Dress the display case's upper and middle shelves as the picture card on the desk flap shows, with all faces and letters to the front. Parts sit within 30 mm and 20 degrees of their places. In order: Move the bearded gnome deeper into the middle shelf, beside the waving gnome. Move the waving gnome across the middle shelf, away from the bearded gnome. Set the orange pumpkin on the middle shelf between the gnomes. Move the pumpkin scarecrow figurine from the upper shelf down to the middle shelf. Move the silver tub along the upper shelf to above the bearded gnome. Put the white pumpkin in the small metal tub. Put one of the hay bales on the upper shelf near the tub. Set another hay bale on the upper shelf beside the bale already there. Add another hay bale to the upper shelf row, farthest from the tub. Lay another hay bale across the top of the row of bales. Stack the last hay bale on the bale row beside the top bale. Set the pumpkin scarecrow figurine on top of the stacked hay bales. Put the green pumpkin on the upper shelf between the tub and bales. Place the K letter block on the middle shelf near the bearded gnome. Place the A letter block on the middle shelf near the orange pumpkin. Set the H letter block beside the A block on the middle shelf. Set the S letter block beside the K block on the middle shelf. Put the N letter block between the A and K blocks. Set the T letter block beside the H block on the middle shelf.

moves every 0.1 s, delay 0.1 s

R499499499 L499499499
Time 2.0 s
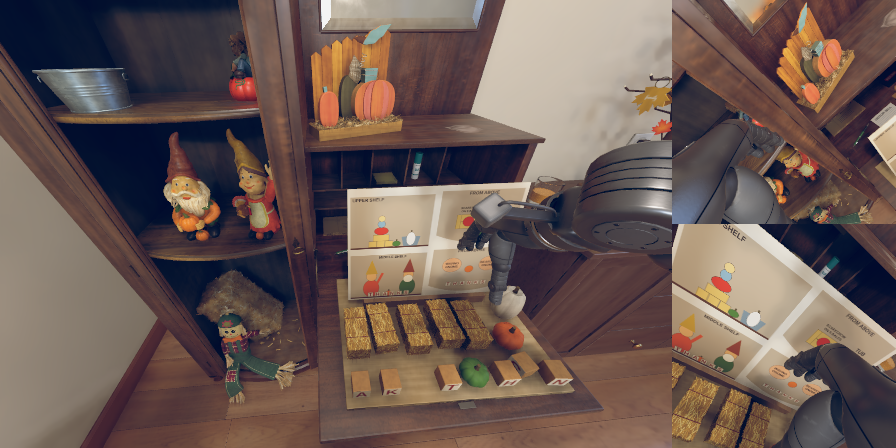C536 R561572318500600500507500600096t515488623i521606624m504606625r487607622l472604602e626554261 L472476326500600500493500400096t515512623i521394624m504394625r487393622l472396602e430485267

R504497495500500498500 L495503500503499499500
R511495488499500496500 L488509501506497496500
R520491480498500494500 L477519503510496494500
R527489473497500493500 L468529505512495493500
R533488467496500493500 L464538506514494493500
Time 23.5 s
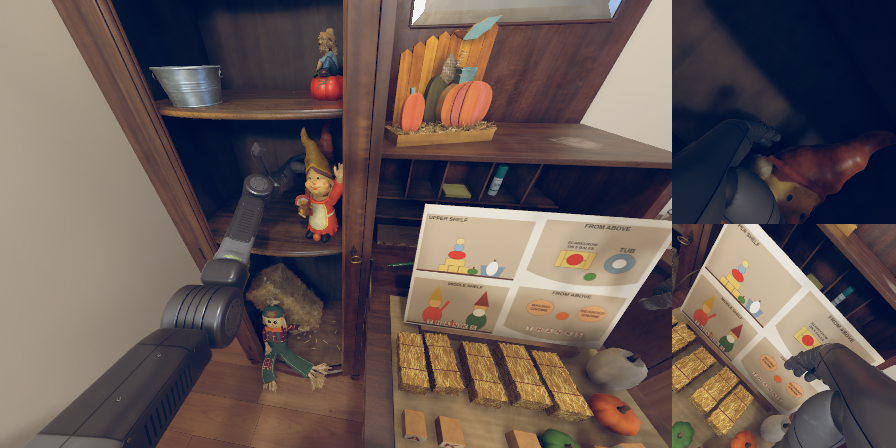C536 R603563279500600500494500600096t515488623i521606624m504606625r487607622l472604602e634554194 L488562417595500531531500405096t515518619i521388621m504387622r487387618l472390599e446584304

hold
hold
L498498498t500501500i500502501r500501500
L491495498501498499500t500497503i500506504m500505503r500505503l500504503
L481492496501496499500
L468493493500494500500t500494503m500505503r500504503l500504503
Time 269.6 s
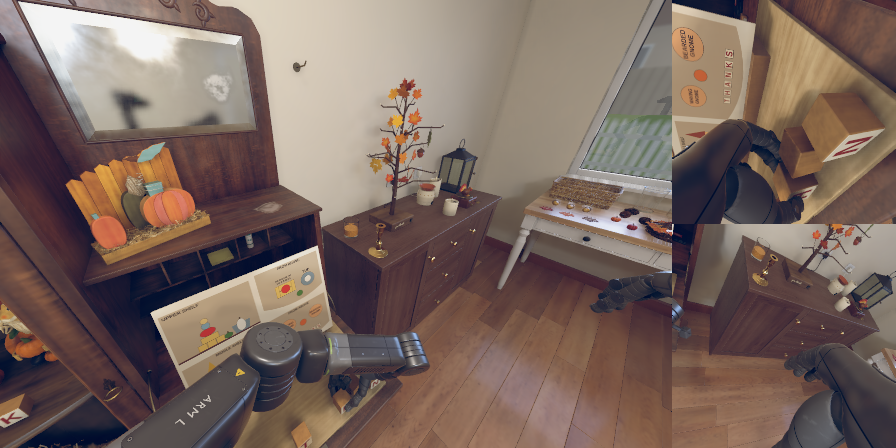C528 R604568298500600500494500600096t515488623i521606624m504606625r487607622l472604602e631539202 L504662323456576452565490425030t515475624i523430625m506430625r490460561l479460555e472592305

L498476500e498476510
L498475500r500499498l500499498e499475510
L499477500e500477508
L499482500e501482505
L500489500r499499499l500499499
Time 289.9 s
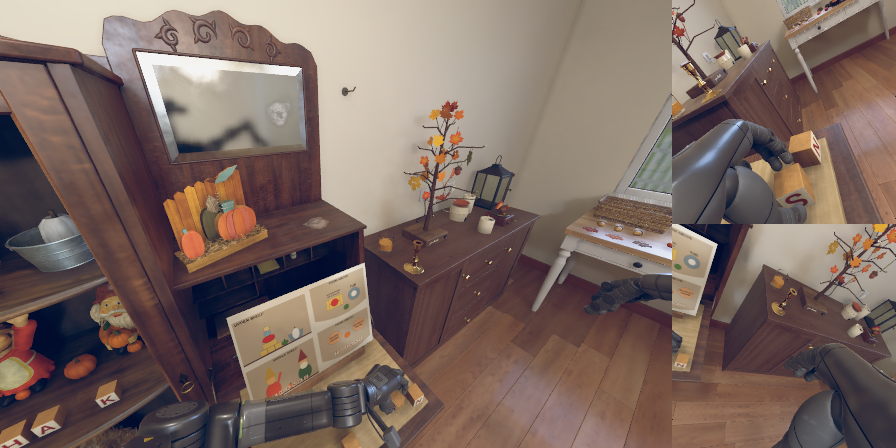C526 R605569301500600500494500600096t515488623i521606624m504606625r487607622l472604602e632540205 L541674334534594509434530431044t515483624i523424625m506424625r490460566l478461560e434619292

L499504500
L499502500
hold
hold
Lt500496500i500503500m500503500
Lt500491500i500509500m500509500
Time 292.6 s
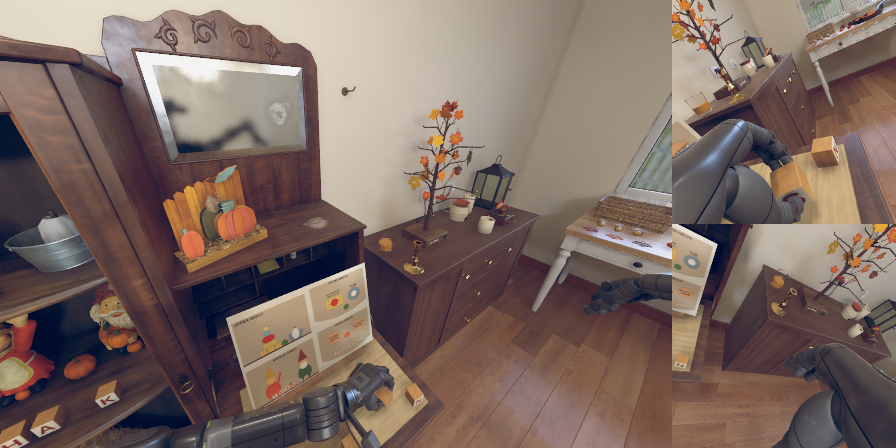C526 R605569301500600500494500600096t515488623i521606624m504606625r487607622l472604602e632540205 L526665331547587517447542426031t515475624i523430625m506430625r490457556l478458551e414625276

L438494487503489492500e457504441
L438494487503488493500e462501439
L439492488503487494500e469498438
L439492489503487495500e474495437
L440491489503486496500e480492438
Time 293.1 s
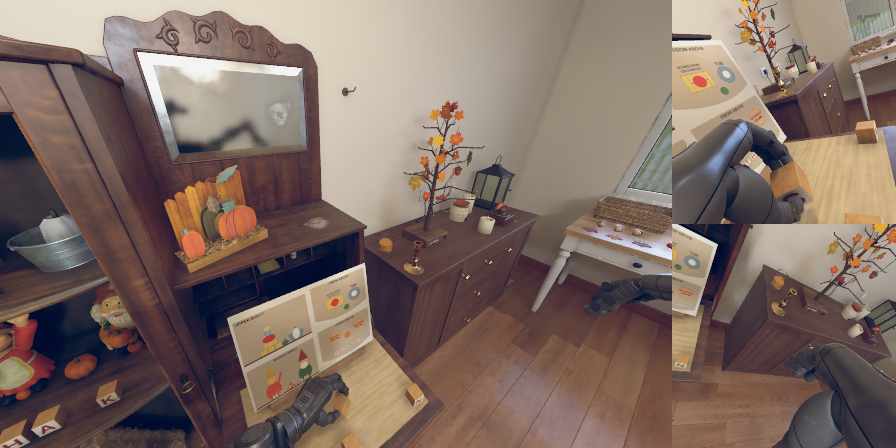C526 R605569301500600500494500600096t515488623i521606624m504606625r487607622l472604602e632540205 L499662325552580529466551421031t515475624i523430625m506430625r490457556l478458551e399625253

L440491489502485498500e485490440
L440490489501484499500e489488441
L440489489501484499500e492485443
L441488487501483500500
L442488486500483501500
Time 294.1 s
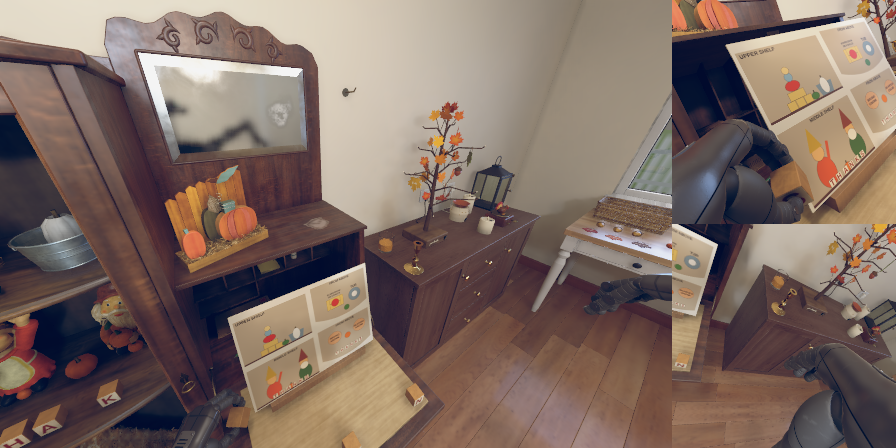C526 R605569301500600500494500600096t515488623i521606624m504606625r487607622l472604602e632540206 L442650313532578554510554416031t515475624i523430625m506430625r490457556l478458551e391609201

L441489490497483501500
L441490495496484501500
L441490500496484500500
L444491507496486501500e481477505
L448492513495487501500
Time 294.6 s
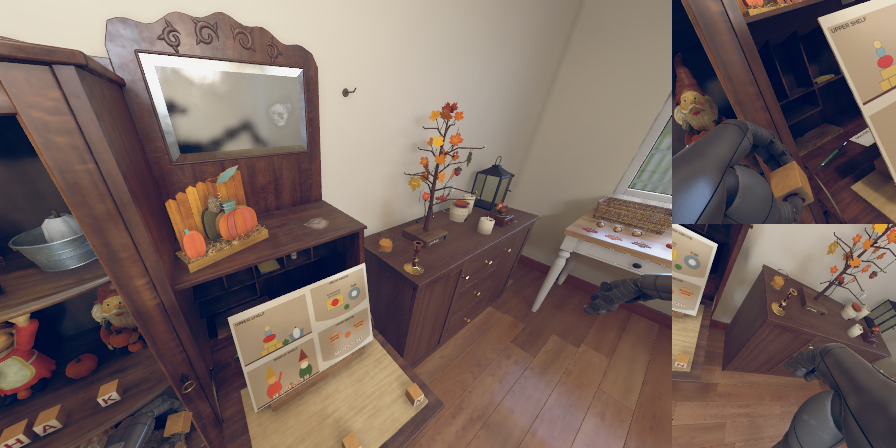C526 R605569301500600500494500600096t515488623i521606624m504606625r487607622l472604602e633540206 L413645309516581556531550419031t515475624i523430625m506430625r490457556l478458551e388597192

L453493520495488501500
L455495525495489501500e481492525
L455495532494489502500e483499531
L456496537492489502500e478493541
L459496540490490501500e475487549
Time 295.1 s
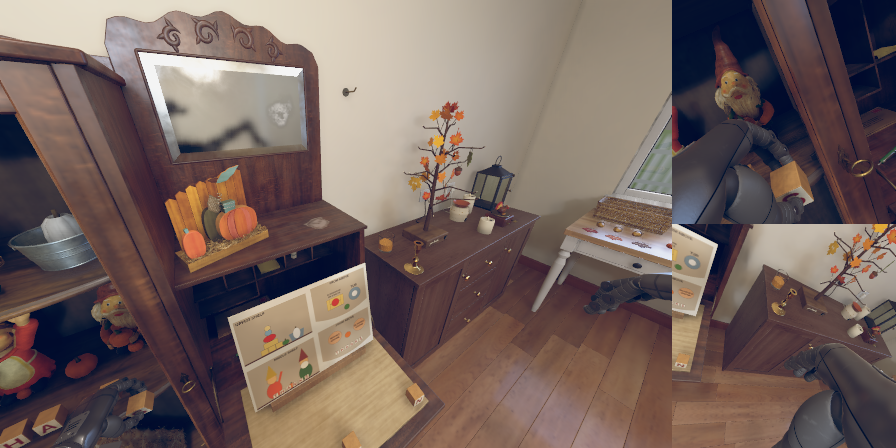C526 R605569301500600500494500600096t515488623i521606624m504606625r487607622l472604602e633540206 L387642320503586550547543423031t515475624i523430625m506430625r490457556l478458551e375589207

L464498539489491501500e477484551
L476502529490493500500
L488505517492496500500
L496511506495498500500
L499515502
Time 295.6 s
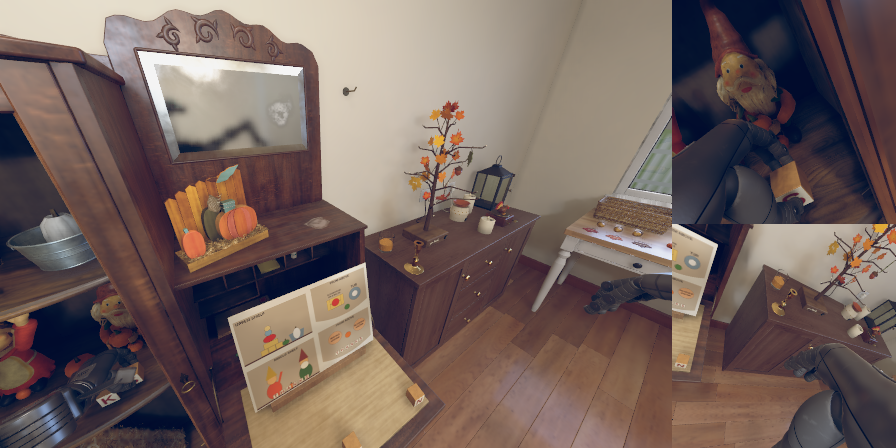C526 R605569301500600500494500600096t515488623i521606624m504606625r487607622l472604602e633540205 L375642333498593537556532423031t515475624i523430625m506430625r490457556l478458551e368583224

L501516500
L501513501
L501508501
hold
L500500501
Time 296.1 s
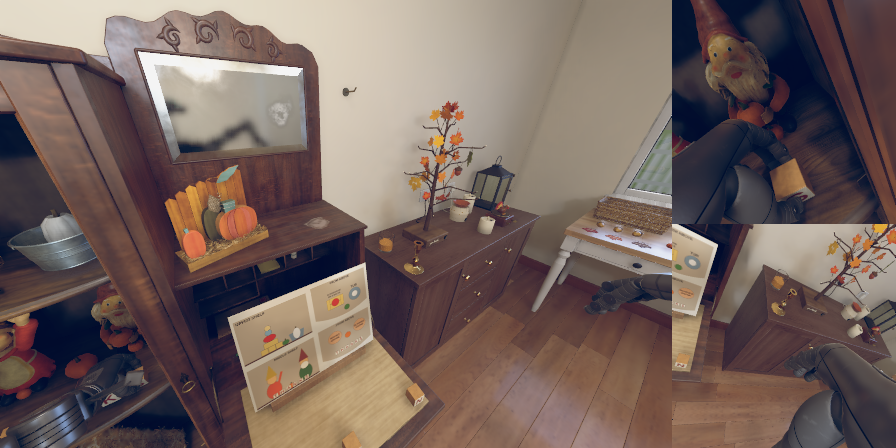C526 R605569301500600500494500600096t515488623i521606624m504606625r487607622l472604602e633540206 L375649333498594535556530423029t514474624i523430625m506430625r490457556l478458551e368585226

hold
Lm500507497
Lt501490498i500505499m500506498
Lt500496500i500502500m500502500
Lt500501500i500499500m500499500
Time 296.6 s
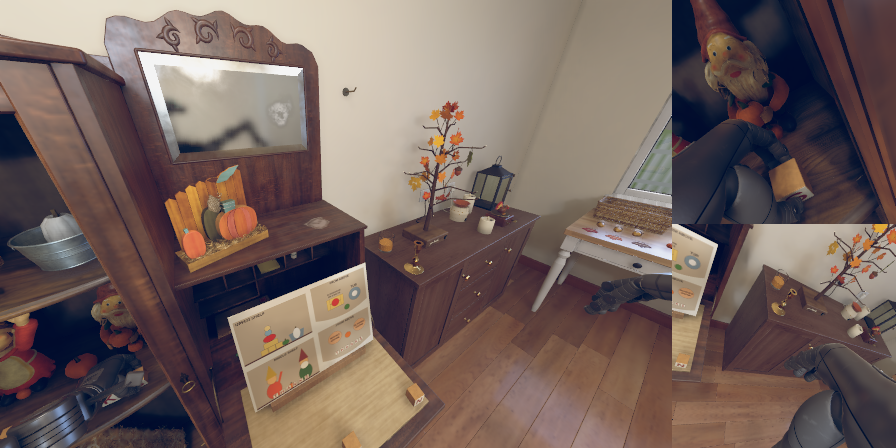C526 R605569301500600500494500600096t515488623i521606624m504606625r487607622l472604602e633540206 L374649333498594535556531423030t514475624i523430625m506430625r490457556l478458551e368585226

Lm500499500
Lt500501500i500498500m500498500
Lt500502500i500497500m500497500
Lt500506500i500495500m500495500r500501501l500500501
Li500495500r500502504l500501504
Lm500498500r500501503l501503504
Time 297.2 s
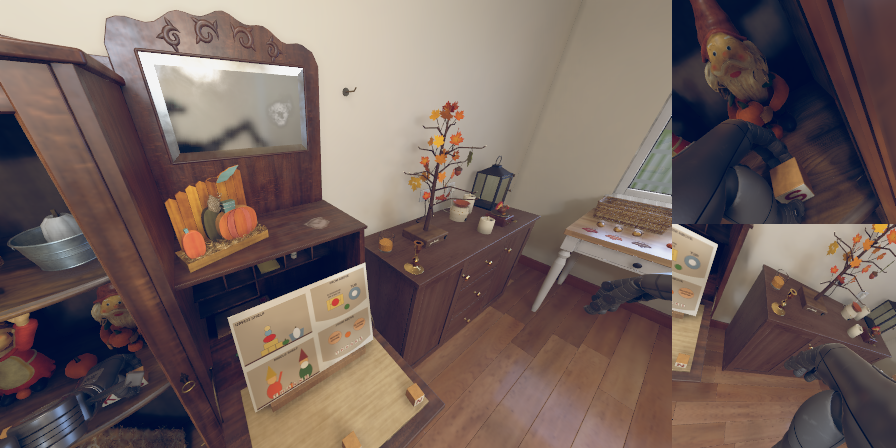C526 R605569301500600500494500600096t515488623i521606624m504606625r487607622l472604602e633540206 L374649333497594535556530423038t514478624i523426625m506426625r490457556l478458551e368585226

Lt501502500r500501506l500501504
Li500501500l500500503
Ll500500503
L500499501r500500502
Lr500500502l501500502
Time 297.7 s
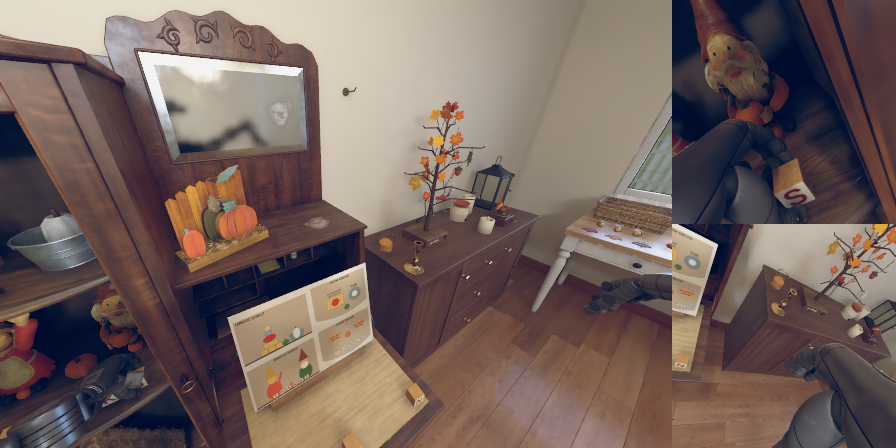C526 R605569301500600500494500600096t515488623i521606624m504606625r487607622l472604602e633540206 L374649333497594535556531423044t515483624i523424625m506423625r490459564l478461558e368585226

L500498501r500500502
L499491498
L499483495r500501501l500501501
L503479490502501501500
L509481485505503501500
L522489476508504501500e521524457
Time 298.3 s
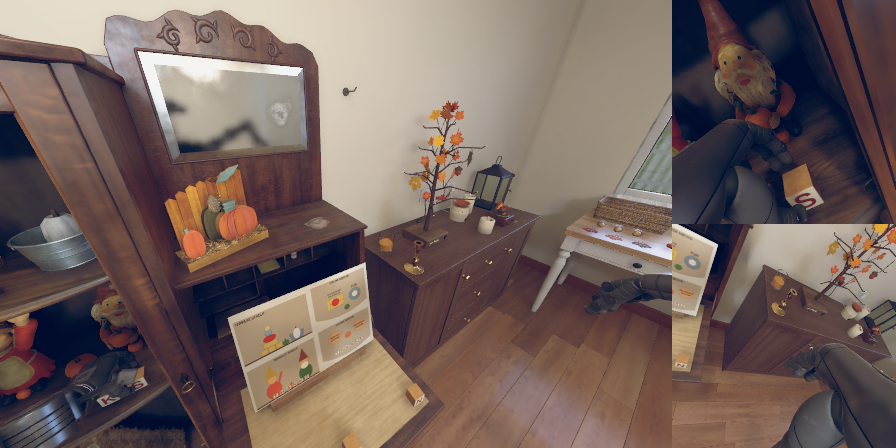C526 R605569301500600500494500600096t515488623i521606624m504606625r487607622l472604602e633540206 L375643330497593537555532423044t515483624i523424625m506423625r490460566l478461560e369584219

L535496470509505501500e529532451
L546501468508506501500
L549502469507507500500
L546503475506506499500
L541503480505505498500e529515472
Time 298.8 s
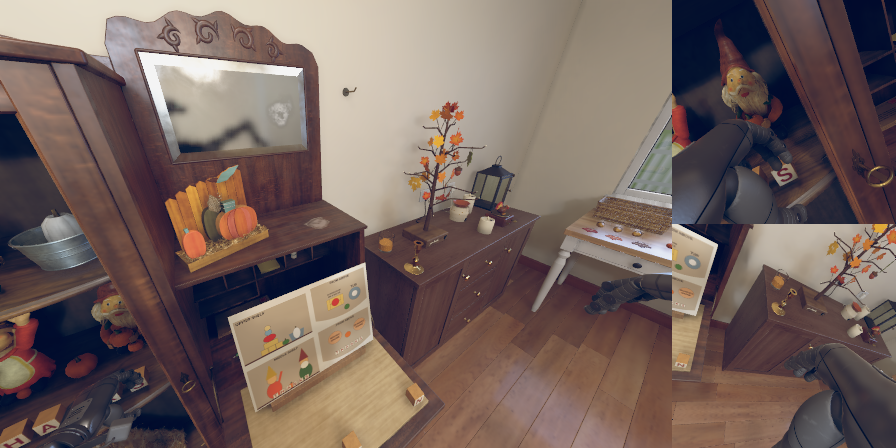C526 R605569301500600500494500600096t515488623i521606624m504606625r487607622l472604602e633540206 L391641318499588548548542423044t515483624i523424625m506423625r490460566l478461560e381596202

L542504484504505497500e526513478
L546505486503506497500
L552506490503507496500
L557506495503508495500
L559507501501508494500e520522503
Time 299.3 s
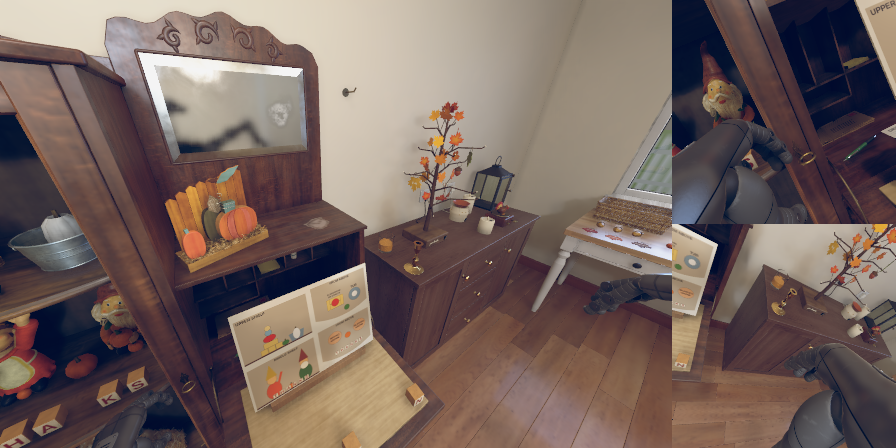C526 R605569301500600500494500600096t515488623i521606624m504606625r487607622l472604602e633540206 L414643309508584554543546422044t515483624i523424625m506423625r490460566l478461560e395605191

L559508506500508494500e513523513
L557508511498509494500e509526522
L557509514497509494500e511529528
L558507517496508495500e512531535
L558507517494508496500e515531540
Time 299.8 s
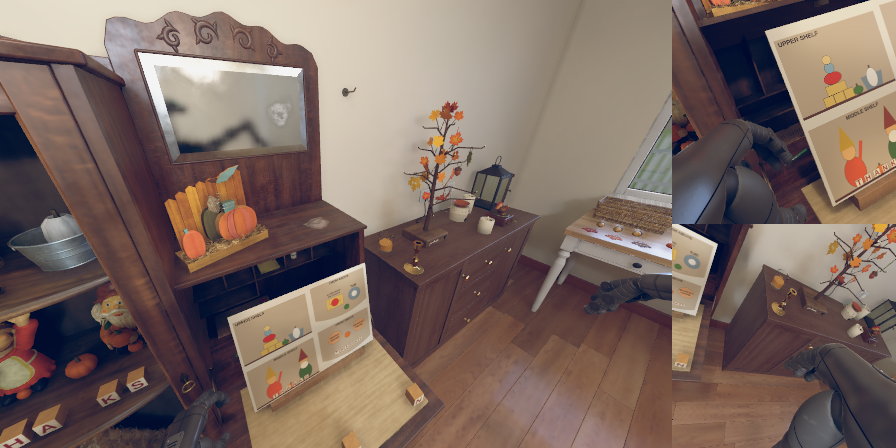C526 R605569301500600500494500600096t515488623i521606624m504606625r487607622l472604602e632540206 L443647312523583552536542417044t515483624i523424625m506423625r490460566l478461560e403618198

L558505517492508497500e520532544
L558505516490508499500e527531545
L560504515489506500500e537531547
L560503514488505501500
L561502514487504502500e549523551
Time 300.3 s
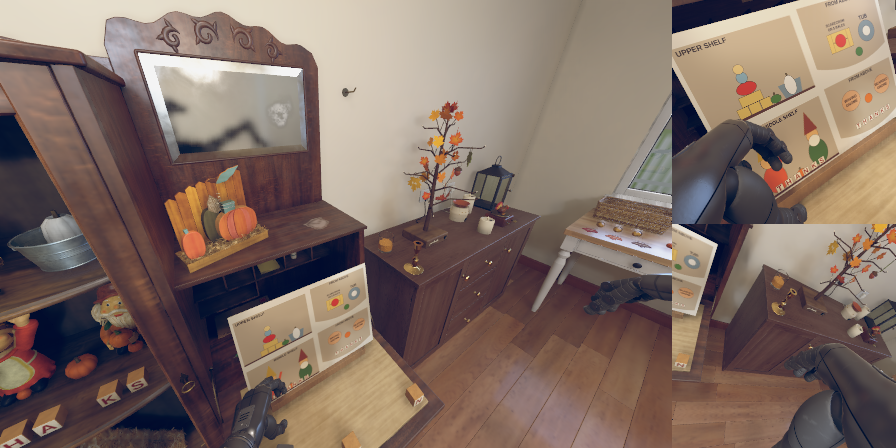C526 R605569301500600500494500600096t515488623i521606624m504606625r487607622l472604602e632540206 L472650319531588537527529408044t515483624i523424625m506423625r490460566l478461560e415634219

L561501514487503502500e542515561
L561501514488501501500e536507568
L558501515488499501500e534500569
L559501516489498500500e537494567
L559502517490497499500e542489557
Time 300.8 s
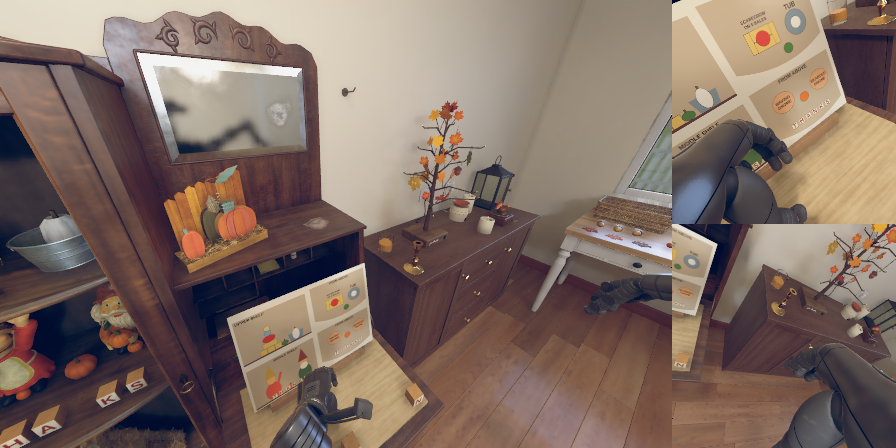C526 R605569301500600500494500600096t515488623i521606624m504606625r487607622l472604602e632540206 L502651324529594517524510403044t515483624i523424625m506423625r490460566l478461560e436640248

L559504517491495498500e547486546
L558504518492494497500e545482543
L558507518493494497500e542477544
L556510518494493496500e538472542
L549514516495493496500e534473533
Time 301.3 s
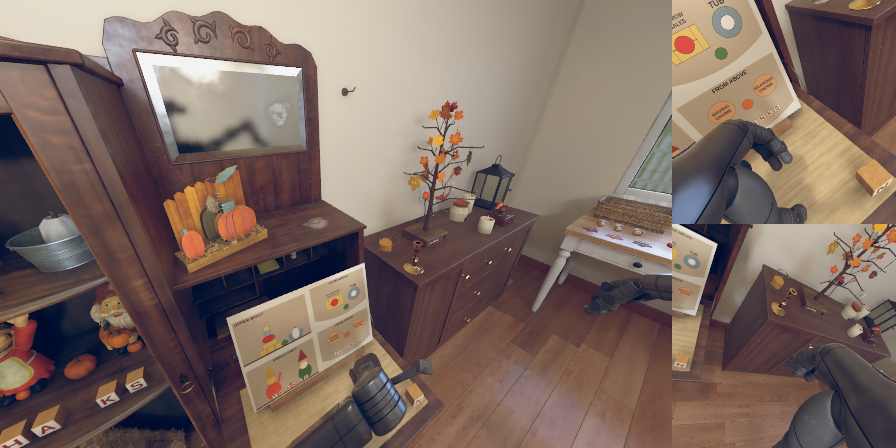C526 R605569301500600500494500600096t515488623i521606624m504606625r487607622l472604602e632540206 L531653332531595506531496405044t515483624i523424625m506423625r490460566l478461560e456632272

L541518514496493495500e530475525
L528518509497495496500e521483515
L516514504498497497500e512490508
L506508501499499498500e505497503
Le501499501
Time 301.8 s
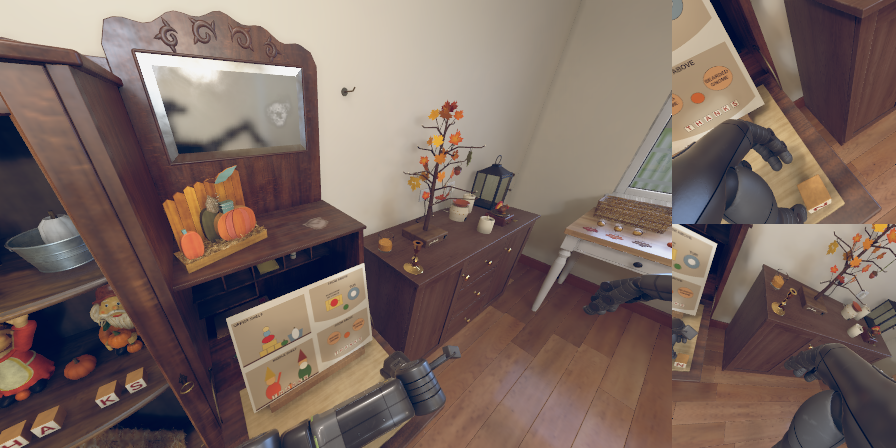C526 R604569301500600500494500600096t515488623i521606624m504606625r487607622l472604602e631540205 L550662337535593503540487409044t515483624i523424625m506423625r490460566l478461560e469622283

hold
hold
L499500500
L501505500
L504514501e504496503
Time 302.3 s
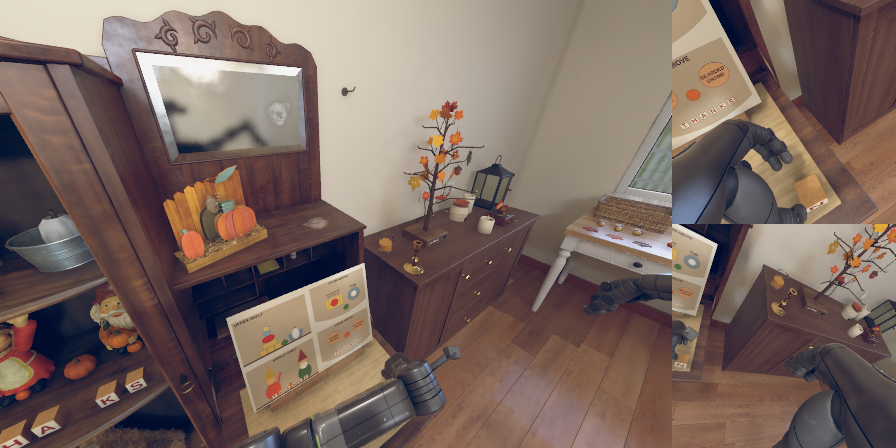C526 R604569301500600500494500600096t515488623i521606624m504606625r487607622l472604602e632540206 L550662337536593503540487409044t515483624i523424625m506423625r490460566l478461560e469622284

L508522501e506492507
L509524501e508490508
L509522501e509490507
L507518501e509491506
L504513501e507492505
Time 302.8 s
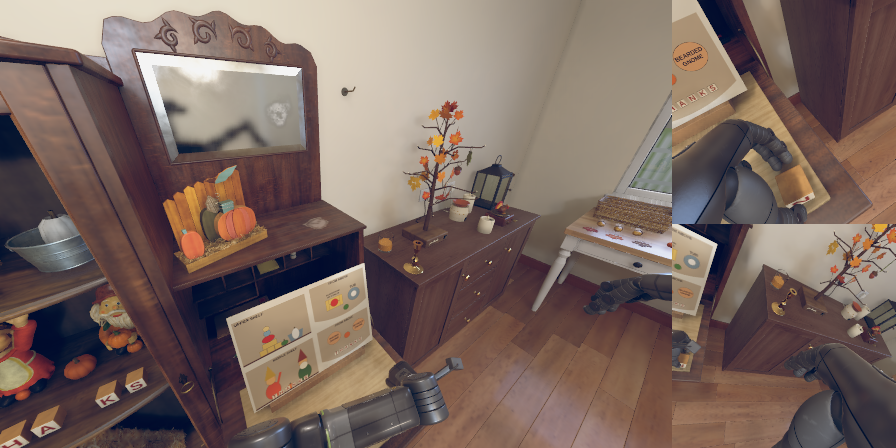C526 R605569301500600500494500600096t515488623i521606624m504606625r487607622l472604602e632540205 L554673338536593503540487409044t515483624i523424625m506423625r490460566l478461560e472619286

hold
L500501500
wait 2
Lt500498500i500501500m500503500
Lt500492500i500507500m500508500
Lt500495500i500505501m500505500
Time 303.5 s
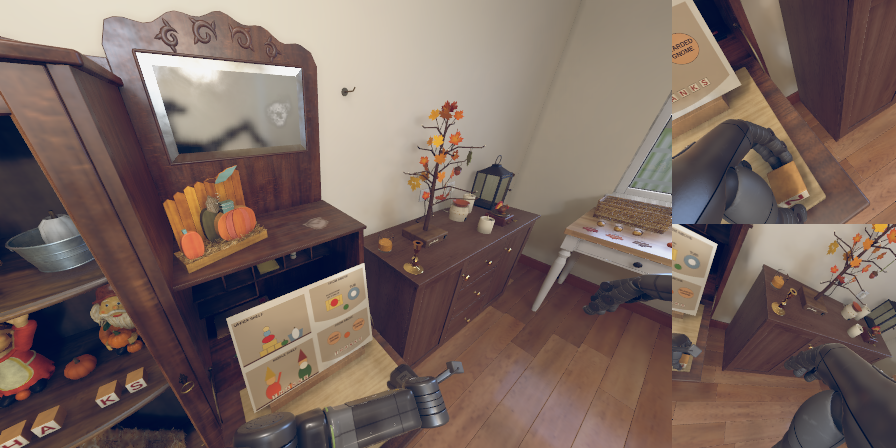C526 R604569301500600500494500600096t515488623i521606624m504606625r487607622l472604602e632540205 L555675338536593503540487409042t515482624i523424625m506425625r490460566l478461560e473617287

Lt500495499i500502500m500502499r500500499l501500499
Lt501490498i500504499m500504498r500500497l501499498
Lt501486497i500506498m500507498l501500497
Lr500500497l501500497
Li499507499m499507498r500500497
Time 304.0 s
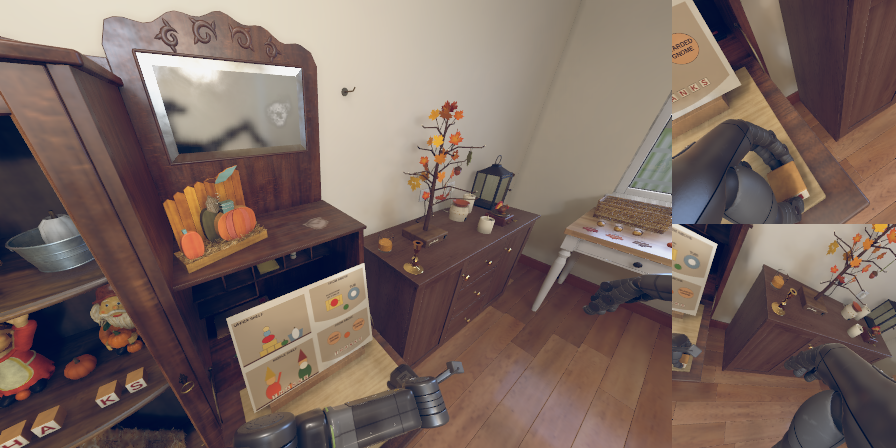C526 R604569301500600500494500600096t515488623i521606624m504606625r487607622l472604602e632540205 L555675338536593503540487409030t516475624i524429625m507430625r490460564l479461558e473617287

L499498500t501488497r500500497l501500498
L499491501r500500497l500500498e499495506
L499483501m500507498r500500497l500500498e497491512
L499480501e496489514
L499482500t500488497r500499498l500499498e497490512
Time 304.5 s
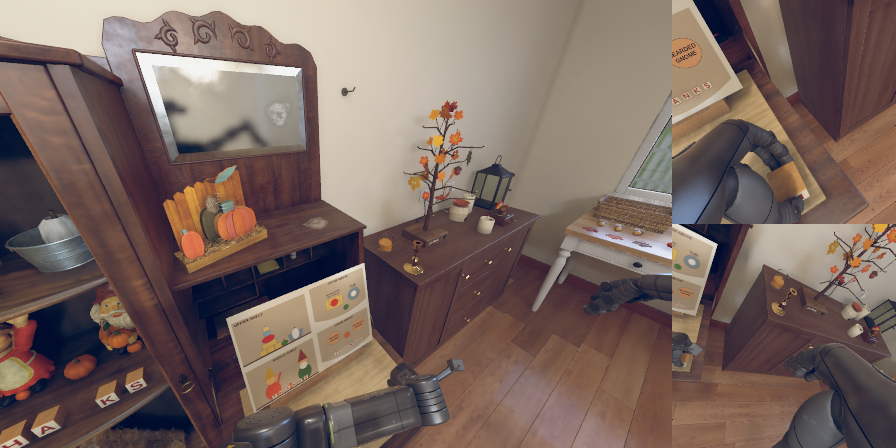C526 R604569301500600500494500600096t515488623i521606624m504606625r487607622l472604602e632540206 L555672338536593503540487409030t516475624i523430625m506430625r490460559l479461554e472616289

L499489500e499493507
hold
L499498500r499499499l500499499
hold
hold
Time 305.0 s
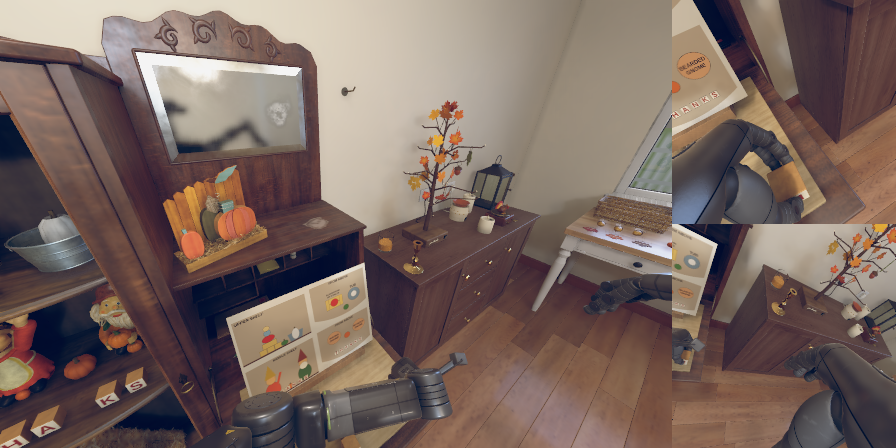C526 R604569301500600500494500600096t515488623i521606624m504606625r487607622l472604602e632540205 L555668338536593503540487409030t515475624i523430625m506430625r490459557l479460552e471613293

L491493499500503499500r500499499l500499499e488498507
L480487496499506499500e472499512
L464483492499507499500e455502513
L453484489500507500500e445505509
L446486487500507500500e440504506
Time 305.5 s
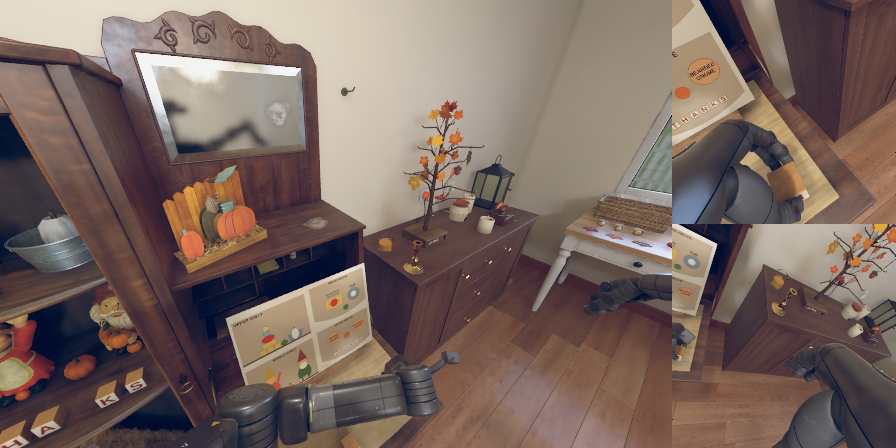C526 R604569301500600500494500600096t515488623i521606624m504606625r487607622l472604602e631540205 L548664336537593500534486407030t515475624i523430625m506430625r490458556l478458551e461613296

L443488485499507500500e438502502
L442489485498506500500e438499498
L441489485498505500500e439496494
L441490485498504500500e441492492
L441490485497503500500e442489489
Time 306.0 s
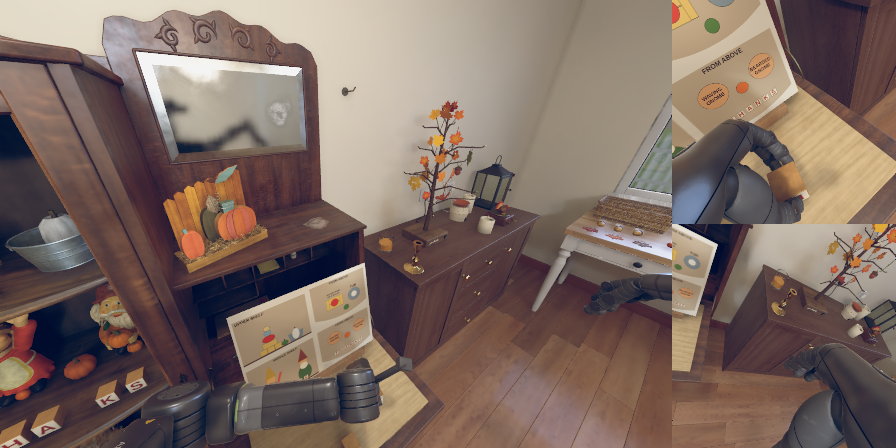C526 R605569301500600500494500600096t515488623i521606624m504606625r487607622l472604602e632540205 L522658329537593496525486404030t515475624i523430625m506430625r490458556l478458551e431614297

L442490485496502501500e444486487
L443489486495502501500e446483484
L443489486494502501500e446479481
L442489486493501501500e447475478
L442488485493500501500e448472475
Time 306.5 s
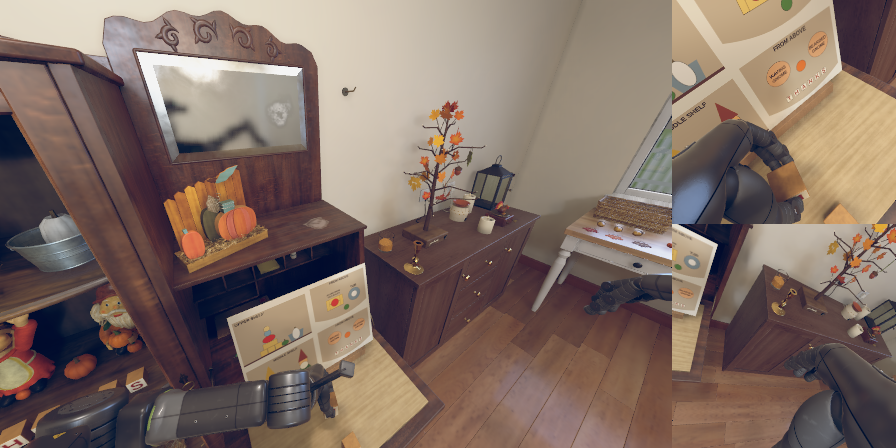C526 R605569301500600500494500600096t515488623i521606624m504606625r487607622l472604602e632540205 L491652321536592487521479405030t515475624i523430625m506430625r490458556l478458551e398604287

L443488486493499500500e451469472
L442488486493498500500e453465468
L442489487493497500500e456461464
L442489487494497501500
L442489487494497500500
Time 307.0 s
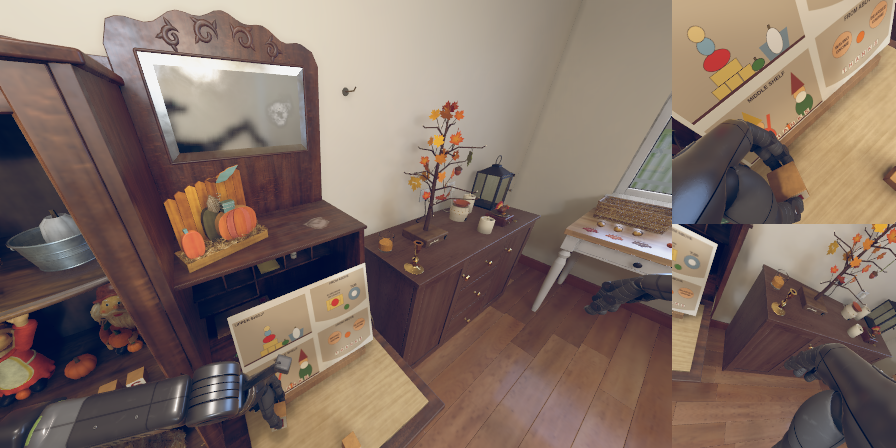C526 R605569301500600500494500600096t515488623i521606624m504606625r487607622l472604602e632540205 L463647313536591478524468408030t515475624i523430625m506430625r490458556l478458551e376586271

L442489488495497500500
L441489489496496500500
L441489490498496500500
L440490491499496500500
L440491494500495500500
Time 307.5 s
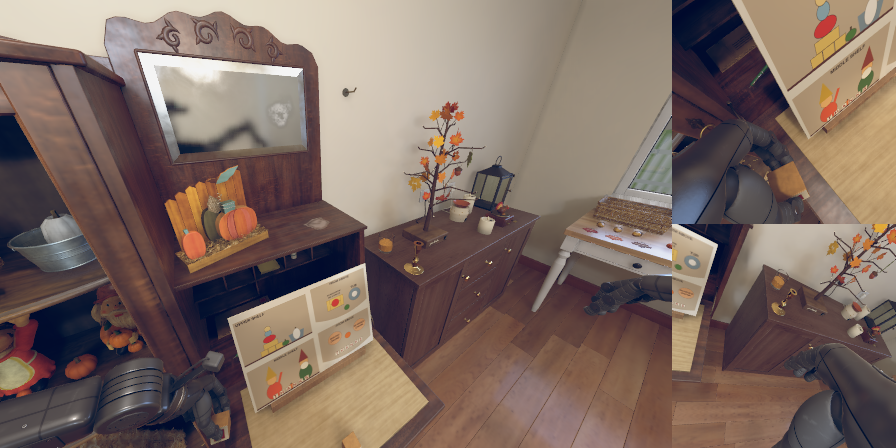C526 R605569301500600500494500600096t515488623i521606624m504606625r487607622l472604602e633540205 L435641307537589475529463412030t515475624i523430625m506430625r490458556l478458551e364563249

L440491496501495500500
L441492498502495501500
L441493500503496501500e503470468
L443494502504496501500
L443494505504495501500
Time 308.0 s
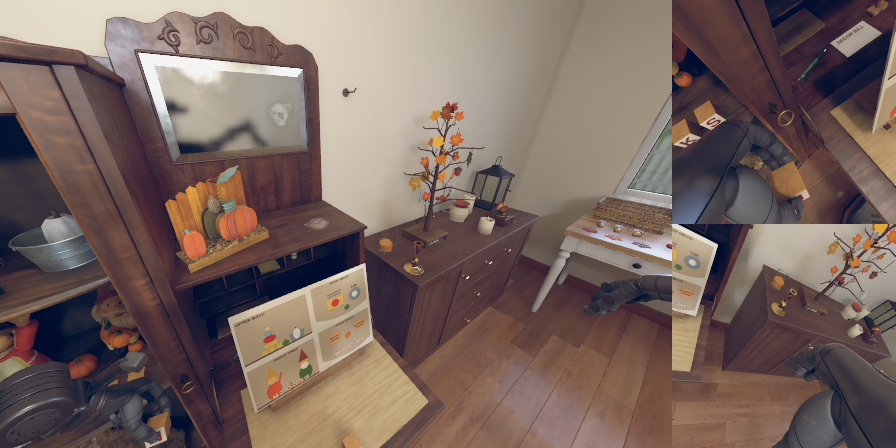C526 R605569301500600500494500600096t515488623i521606624m504606625r487607622l472604602e633540206 L409638306538590480536465413030t515475624i523430625m506430625r490458556l478458551e364548235

L443495508505495502500
L443497511506495502500
L442498514507495502500
L443499516507495502500
L446500517507496502500
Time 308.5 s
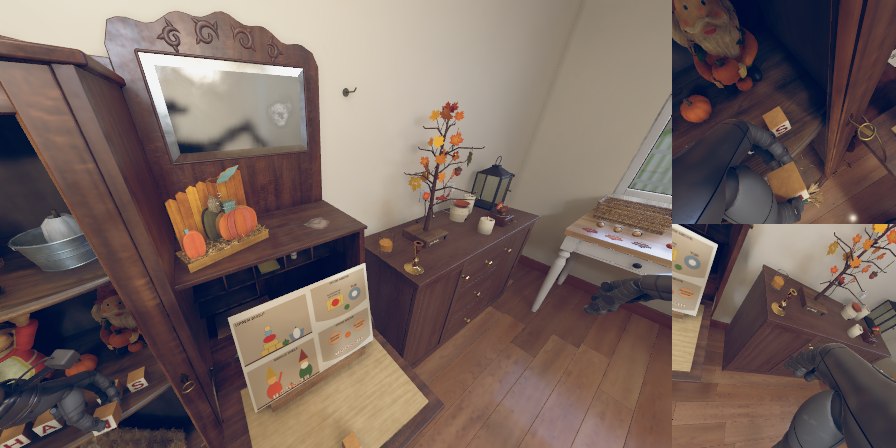C526 R605569301500600500494500600096t515488623i521606624m504606625r487607622l472604602e633540206 L381636310538592491544474414030t515475624i523430625m506430625r490458556l478458551e366542229

L451502517506496502500
L458506515506497502500
L465509514506497501500
L475515510505498501500
L484519507
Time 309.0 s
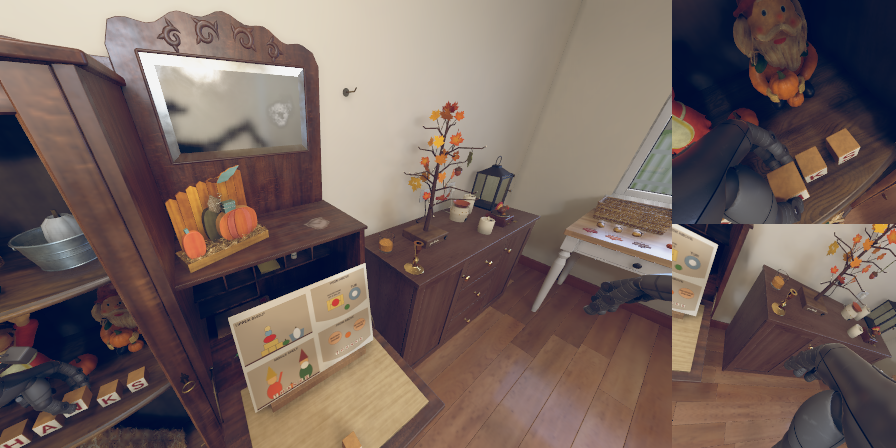C526 R605569301500600500494500600096t515488623i521606624m504606625r487607622l472604602e633540206 L358638318536593504549484414030t515475624i523430625m506430625r490458556l478458551e365548231

L494521504
L498519502
L501515501
L501512500
hold
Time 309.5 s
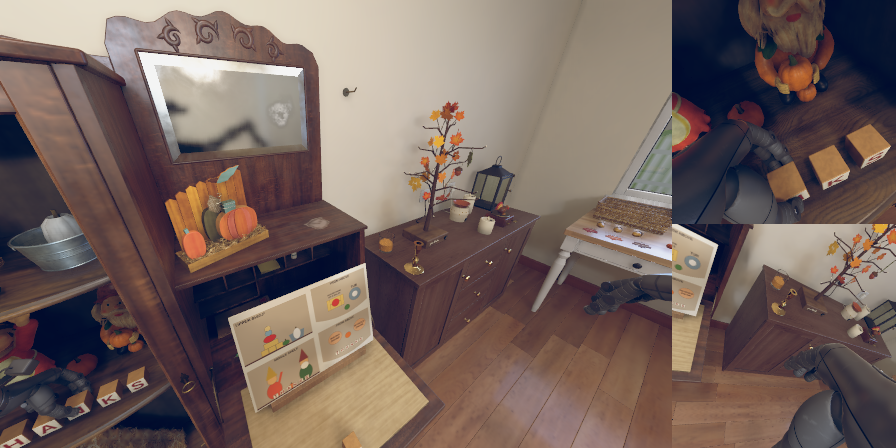C526 R605569301500600500494500600096t515488623i521606624m504606625r487607622l472604602e633540206 L353647320536593506550486415030t515475624i523430625m506430625r490458556l478458551e364553236

L500502500
L501500501
hold
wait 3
L502500502
L503501502
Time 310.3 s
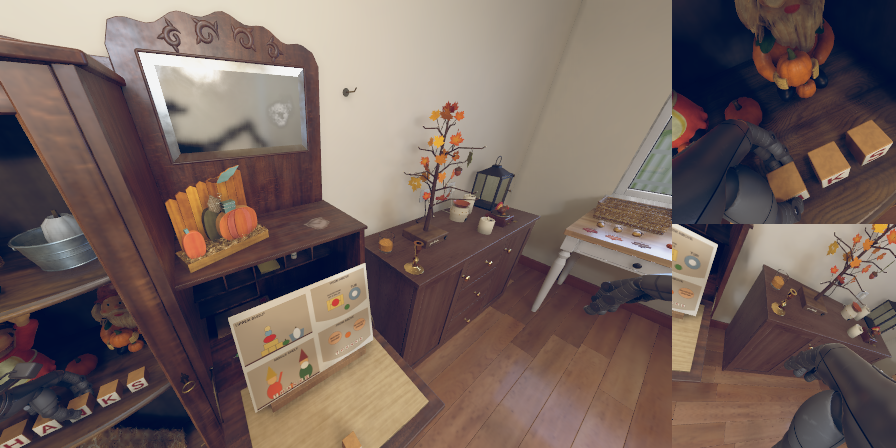C526 R605569301500600500494500600096t515488623i521606624m504606625r487607622l472604602e633540206 L353649320536593506550487415030t515475624i523430625m506430625r490458556l478458551e364554237

hold
L502500501500501500500
L501500501
hold
Lt500492498i500504499m500504499r500499500
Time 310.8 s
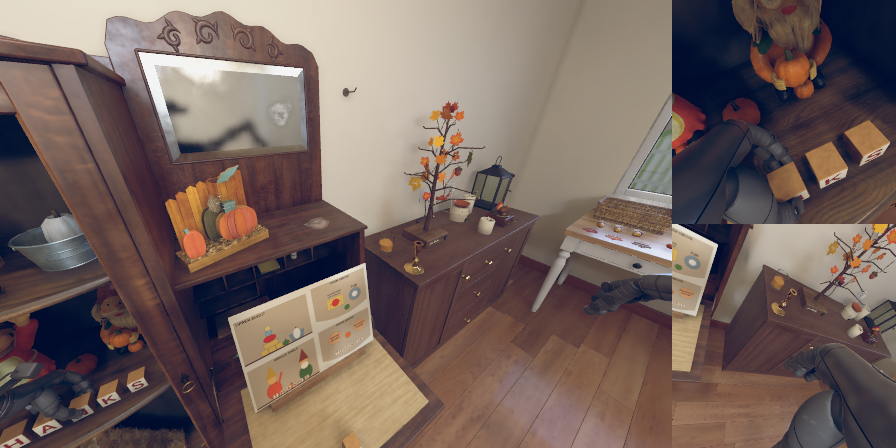C526 R605569301500600500494500600096t515488623i521606624m504606625r487607622l472604602e633540206 L354649320536593506550487414030t515475624i523430625m506430625r490458556l478458551e364554237

Lt500498500i500501500m500501500r500499500
Lt500501500i500499500m500499500r500501500
Lt500501500i500498500m500498500r500501500
Lt500501500i500497500m500498500
Lt500502500i500497500m500497500
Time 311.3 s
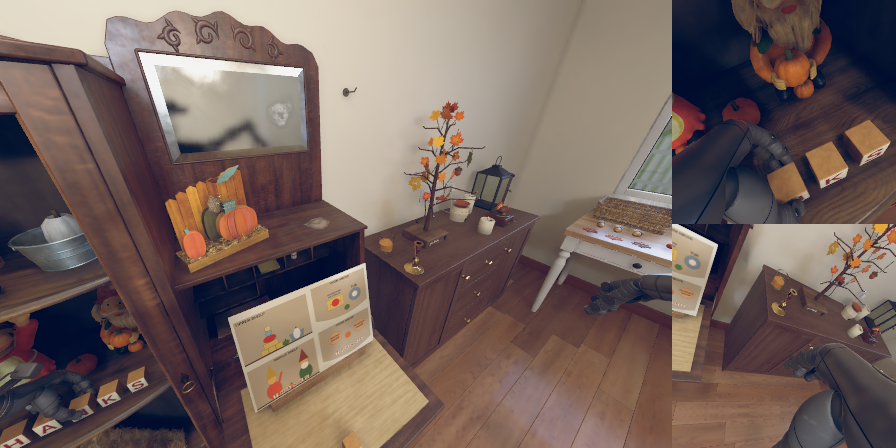C526 R605569301500600500494500600096t515488623i521606624m504606625r487607622l472604602e633540206 L354649320536593506550487414033t515477624i523429625m506429625r490458556l478458551e364554237

Lt500504500i500496500m500496500
Lr500501502l500501502
Lt500503500m500498500r500501503l500501503
Lm500499500r500501507l501502506
Ll500500504
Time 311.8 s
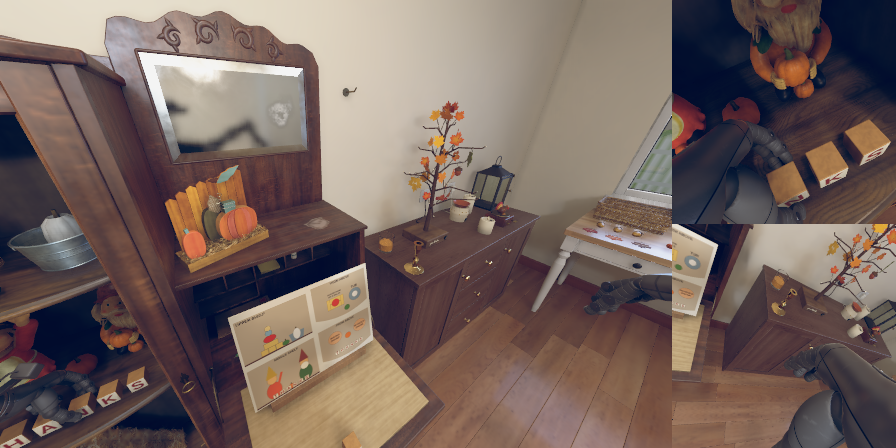C526 R605569301500600500494500600096t515488623i521606624m504606625r487607622l472604602e633540206 L354649320536593506550487414042t515481624i523424625m506425625r490459558l478459552e364554237

Lr500500504l500500502
Lt500501500r500500502l500500502
L501499501r500500502
L500496501r500500502
L497488501l500500501
L494481500
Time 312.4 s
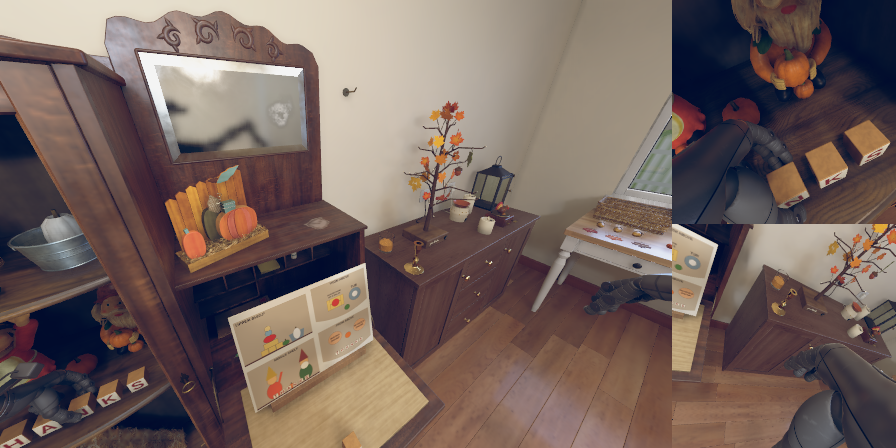C526 R605569301500600500494500600096t515488623i521606624m504606625r487607622l472604602e633540206 L354649320536593506550487414043t515483624i523424625m506424625r490460565l478460558e364554236

L493478500l501500501
L495481500l501501501
L497489501
hold
hold
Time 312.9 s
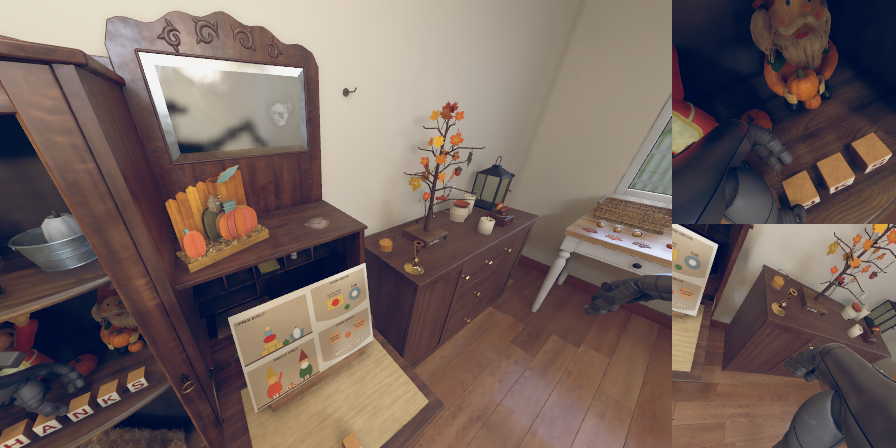C526 R605569301500600500494500600096t515488623i521606624m504606625r487607622l472604602e633540206 L351641320536593506550487414044t515483624i523424625m506424625r490460566l479461559e364551233

hold
L508496498496500502500t500501500i500499500m500498500
L515492495493501505500t500502500i500498500
L525491490492502507500m500498500
L533493488494504507500e503484491
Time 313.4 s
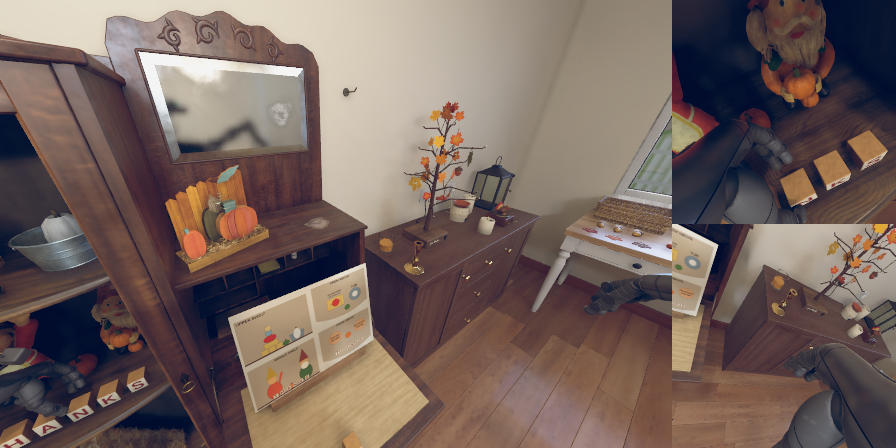C526 R605569301500600500494500600096t515488623i521606624m504606625r487607622l472604602e633540206 L354639318532595501550484415046t515484624i523423625m506422625r490460566l479461559e365547232

L541495486496505506500
L545496486497505505500
L550497485497504505500
L554499486497503505500
L558500489496502505500
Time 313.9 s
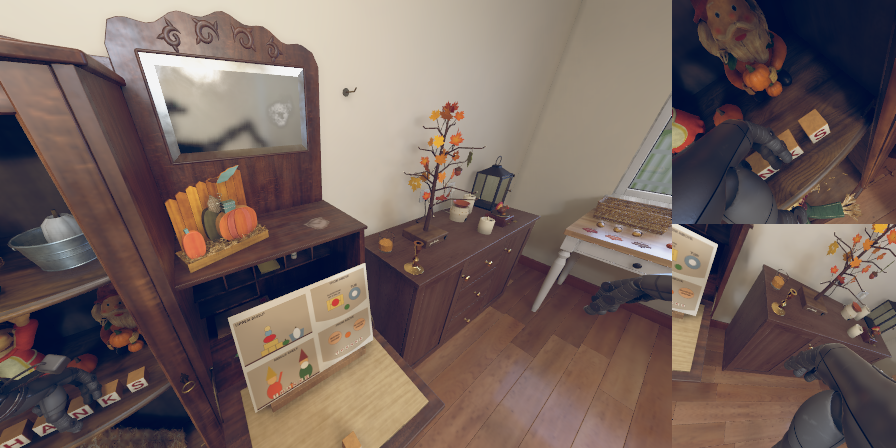C526 R605569301500600500494500600096t515488623i521606624m504606625r487607622l472604602e633540206 L372638311523597493545483412047t514484624i523422625m506422625r490460566l479461559e366542229

L559502492496500504500
L557502496497498503500
L556503498497497502500
L552504500496496501500
L549505502496495501500
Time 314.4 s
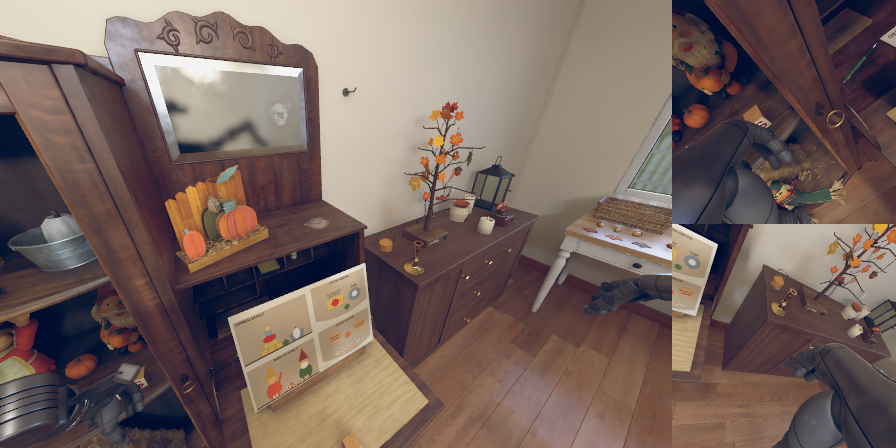C526 R605569301500600500494500600096t515488623i521606624m504606625r487607622l472604602e633540206 L400638307516598488547482414047t514484624i523422625m506422625r490460566l479461559e364549234

L549506503496495501500
L551506503496495501500
L554507504496496501500
L557508504497496502500e521552557
L558509503497498503500e530551560
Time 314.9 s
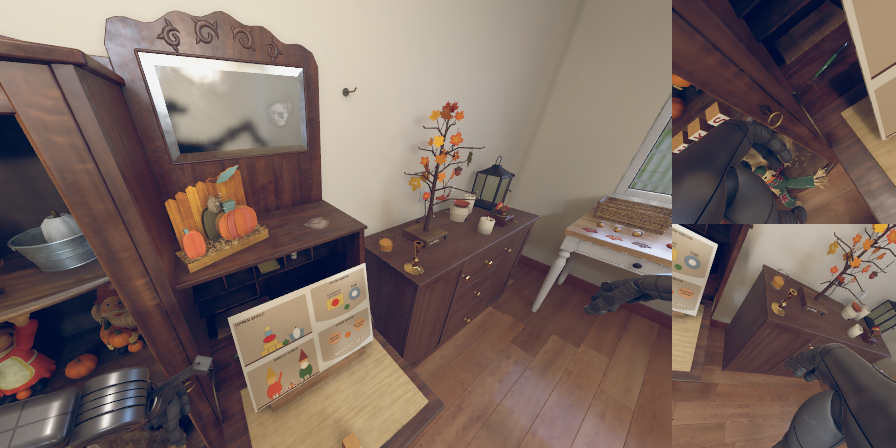C526 R605569301500600500494500600096t515488623i521606624m504606625r487607622l472604602e633540206 L425641307516597483554477419047t514484624i523422625m506422625r490460566l479461559e366569254

L559509502498499503500e538549558
L559510501498501504500e545547555
L559510500499503504500
L558510500501504505500
L559510499502505506500e563530545
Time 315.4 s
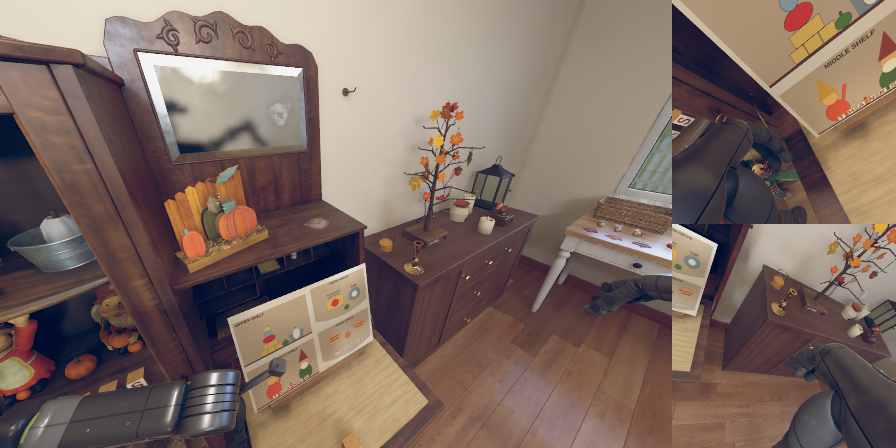C526 R605569301500600500494500600096t515488623i521606624m504606625r487607622l472604602e632540205 L453646308510598480556478420047t514484624i523422625m506422625r490460566l479461559e384592281

L559511500502505506500e566514547
L559511502503504507500e570500548
L558511504504503507500e573494542
L557511505504503507500e575491534
L557513506504502507500e575492524
